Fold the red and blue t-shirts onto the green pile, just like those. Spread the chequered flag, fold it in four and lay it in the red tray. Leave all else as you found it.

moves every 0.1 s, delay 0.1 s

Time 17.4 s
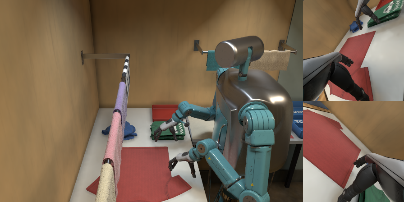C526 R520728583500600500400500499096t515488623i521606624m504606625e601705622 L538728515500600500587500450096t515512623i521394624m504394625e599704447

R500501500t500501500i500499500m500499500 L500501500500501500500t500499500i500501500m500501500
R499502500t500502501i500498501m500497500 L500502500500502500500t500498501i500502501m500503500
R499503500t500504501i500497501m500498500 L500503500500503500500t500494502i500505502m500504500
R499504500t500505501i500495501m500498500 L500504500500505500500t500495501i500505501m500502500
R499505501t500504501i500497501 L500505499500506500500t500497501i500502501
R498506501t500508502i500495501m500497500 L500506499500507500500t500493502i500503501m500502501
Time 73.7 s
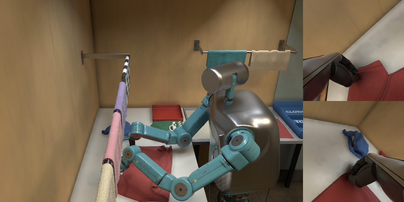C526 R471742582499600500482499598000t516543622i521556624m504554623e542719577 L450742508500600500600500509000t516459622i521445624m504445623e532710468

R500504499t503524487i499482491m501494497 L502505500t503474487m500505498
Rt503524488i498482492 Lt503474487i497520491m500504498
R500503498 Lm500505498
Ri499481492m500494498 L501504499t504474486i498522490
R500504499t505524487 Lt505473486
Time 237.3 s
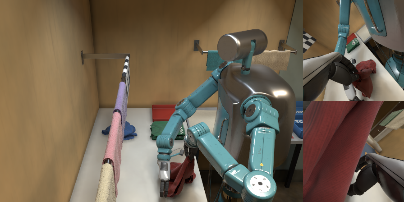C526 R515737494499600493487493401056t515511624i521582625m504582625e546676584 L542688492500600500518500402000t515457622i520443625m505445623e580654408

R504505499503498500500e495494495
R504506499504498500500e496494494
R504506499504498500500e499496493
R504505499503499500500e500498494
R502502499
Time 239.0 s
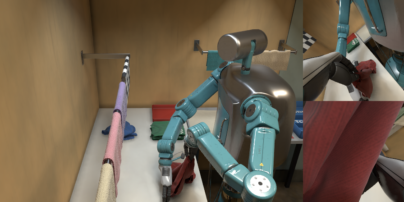C526 R517742493500600500490500400056t515511624i521582625m504582625e546675580 L542688492500600500518500402000t515457622i520443625m505445623e580654408

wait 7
R501501500
Rm500501500
R500502500t500501500i500499500m500500501
Rt500503500i500498500m500499500
Rt501509500i500495500m500498500
Rt501515498i500491499m500496499
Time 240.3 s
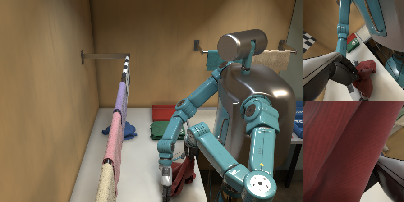C526 R517742493500600500490500400054t515512624i521581625m504581625e546675580 L542688492500600500518500402000t515457622i520443625m505445623e580654408

Rt501514498i500490499m500495499
Rt501520496i499485498m500491499
Rt499494502i500501501m500501501
R500502501t499492502i500502501m500501501
Rt499495502i500501501m500500501
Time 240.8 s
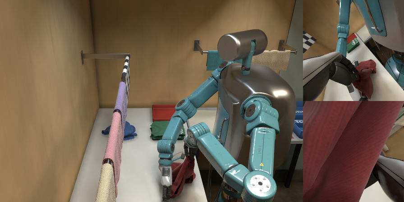C526 R517742493500600500490500400025t516531622i521568624m504574624e546675579 L542688492500600500518500402000t515457622i520443625m505445623e580654408

R500502500t500501500
Rt500499500i500501500m500500501
R500502501t500499500i500499500m500495500
R500501501
Ri500501500m500499500
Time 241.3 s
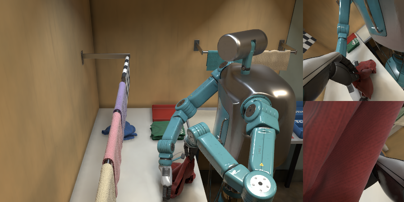C526 R517742493500600500490500400033t515524624i521570625m504575625e546675580 L542688492500600500518500402000t515457622i520443625m505445623e580654408

Rt501509498i500495499m500499499
Rt501517496i500490498m500497499
R500502500t501516496i500489498m500496499
R500501500t500505499i500496499
Rt500497501i500501500
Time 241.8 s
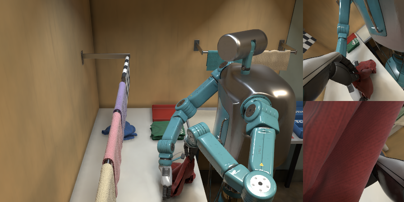C526 R517742493500600500490500400013t516538621i521562624m504569624e546675579 L542688492500600500518500402000t515457622i520443625m505445623e580654408

R500501500t499494502i500503501
R500502500t499494502i500503501m500500501
Rt500495502m500501501
Ri500503501
Rm500501501
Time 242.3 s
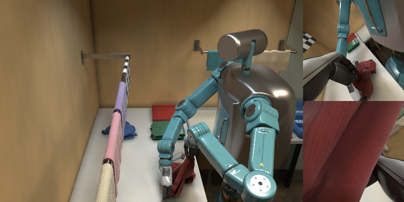C526 R517742493500600500490500400017t515533623i521563624m504568624e546675579 L542688492500600500518500402000t515457622i520443625m505445623e580654408

R500502501t500496501i500504501
Ri500501501m500497501
R500501501t500501500m500500501
Rt501509498i500496499m500498499
R500502501t501517495i500491497m500495498
Rt502518494i500488496m500494498
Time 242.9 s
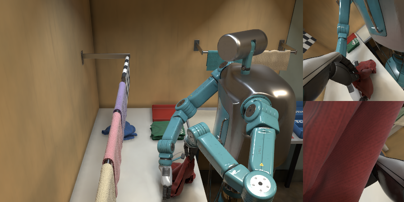C526 R517742493500600500490500400017t516534623i521564625m504567625e546675580 L542688492500600500518500402000t515457622i520443625m505445623e580654408

Rt501513495m500495499
Rt501510496i499492498m500496499
R500501500t501509497
Rt501508497i500493498m500499500
Rt501505499i500495499
Rt500502500i500497500m500501501
Rt500499501i500498500m500501501
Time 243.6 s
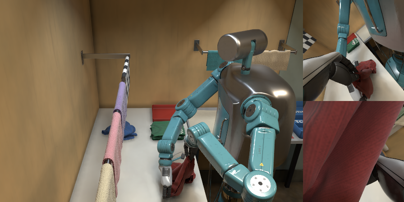C526 R517743493500600500490500400001t516543621i521558624m504560623e546675580 L542688492500600500518500402000t515457622i520443625m505445623e580654408

R500502500t501506498i500495498m500499500
Rm500498500
Rt502513495i499491497m500496499
Rt502514494i499490497m500496499
Rt502515494i499489497
Ri500489496m500497499
R500501501t502516493i500488496
Rm501497499
Rt502516493
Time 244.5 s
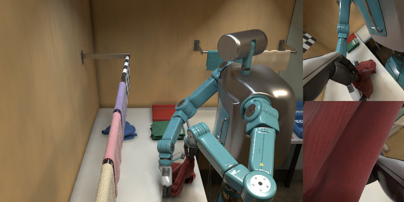C526 R517742493500600500490500400000t515544622i522557624m504557623e546675580 L542688492500600500518500402000t515457622i520443625m505445623e580654408

R500502500m500497499
Ri498487495
Rt502516493
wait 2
R498500501
R497497501499500500500
R495492502498501501500m501497499
R494487502497502501500e493495511 L499500500501500500500
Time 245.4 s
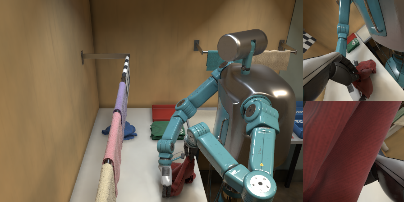C526 R517742493501600500490500400000t515544622i521557625m504556623e545675580 L542688492500600500518500402000t515457622i520443625m505445623e580654408

R492483504496503501500e489490513
R491482505496503500500m500497499e490490514 L498500500501500501500
R490481507497504500500 L498500500502499501500
R489482509498505500500 L498500501
R488482511498505501500t503517493 L497500501502499500500
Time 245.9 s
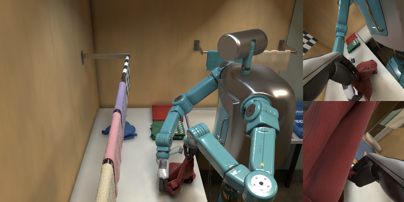C526 R513734495499600494485494401000t515544622i521557625m504556623e541671587 L541688492499600502519503402000t515457622i520443625m505445623e581653408

R487482513498505501500 L496500502502498500500
R487483514499505500500 L496500502502498501500
R487484516499505500500 L496500503
R487484517498505500500i499486495m500496499 L496500503502499500500
R488485518498505500500 L496500503502498500500
